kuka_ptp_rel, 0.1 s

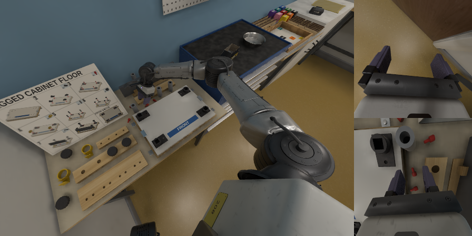R joints 74 44 -85 76 -78 66 -57, 618 -258 909, 6 42 -90, 99 -12 0, 42. L joints 24 -10 138 48 6 9 139, 78 362 393, -31 43 -84, 93 31 -19, 94. Torso joints 339. Base. Head -51 62. Camera 200 -50 1469, 30 -37 -88, -78 -63 0

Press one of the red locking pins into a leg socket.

R: PTP_REL {A1 -0.22, A2 -0.01, A3 -0.06, A4 -0.01, A5 -0.23, A6 -0.43, A7 0.50}
R: GRIP(22.6)
